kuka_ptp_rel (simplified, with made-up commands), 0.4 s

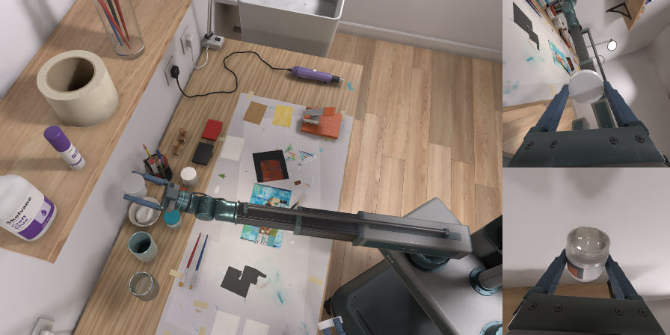R joints 38 167 167 0 26 0, 799 -754 249, 71 -56 43, 62 79 0, 66. L joints -9 60 43 90 -96 165, 487 -140 148, -26 -97 0, -25 7 97, 66. Torso joints 419. Camera 741 -158 1252, -25 -41 -88, -87 50 1

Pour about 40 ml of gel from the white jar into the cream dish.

R: PTP_REL {A1 0.10, A2 -2.5, A3 -2.5, A4 -1.91, A5 -7.82, A6 2.02}
R: GRIP(56.2)
L: GRIP(55.6)
